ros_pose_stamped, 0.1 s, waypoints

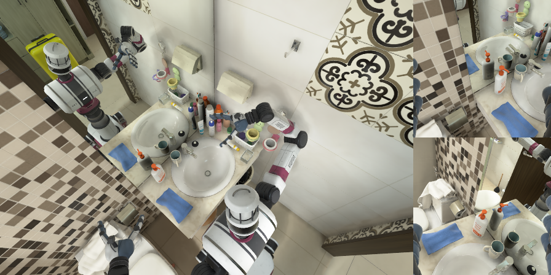R 419 -271 1413, 59 73 -34, 81 -52 27, 126, tips 0 -75 145, 23 73 147, 0 73 147, -23 73 147. L 435 304 1412, 78 -48 -39, -56 -82 -12, 126, tips 0 76 145, 23 -74 147, 0 -74 147, -23 -74 147. Camera 71 167 2275, 36 -37 -86, -76 -65 -4
right_pose: {position: {x: 0.4193, y: -0.2709, z: 1.4135}, orientation: {x: -0.678, y: -0.459, z: -0.548, w: 0.171}}
right_gripper: {position: 0.1261}
right_thumb: {thumb_x: 0.0000, thumb_y: -0.0752, thumb_z: 0.1451}
right_index: {index_x: 0.0230, index_y: 0.0735, index_z: 0.1468}
right_middle: {middle_x: 0.0000, middle_y: 0.0735, middle_z: 0.1468}
right_ring: {ring_x: -0.0230, ring_y: 0.0735, ring_z: 0.1468}
left_pose: {position: {x: 0.4346, y: 0.3037, z: 1.4122}, orientation: {x: 0.787, y: -0.279, z: 0.539, w: 0.112}}
left_gripper: {position: 0.1261}
left_thumb: {thumb_x: 0.0000, thumb_y: 0.0758, thumb_z: 0.1449}
left_index: {index_x: 0.0230, index_y: -0.0741, index_z: 0.1465}
left_middle: {middle_x: 0.0000, middle_y: -0.0741, middle_z: 0.1465}
left_ring: {ring_x: -0.0230, ring_y: -0.0741, ring_z: 0.1465}

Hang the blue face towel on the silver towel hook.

right_pose: {position: {x: 0.4300, y: -0.2565, z: 1.4102}, orientation: {x: -0.678, y: -0.459, z: -0.548, w: 0.171}}
right_gripper: {position: 0.1100}
right_thumb: {thumb_x: 0.0000, thumb_y: -0.0632, thumb_z: 0.1451}
right_index: {index_x: 0.0230, index_y: 0.0615, index_z: 0.1468}
right_middle: {middle_x: 0.0000, middle_y: 0.0615, middle_z: 0.1468}
right_ring: {ring_x: -0.0230, ring_y: 0.0615, ring_z: 0.1468}
left_pose: {position: {x: 0.4345, y: 0.3035, z: 1.4122}, orientation: {x: 0.787, y: -0.279, z: 0.538, w: 0.112}}
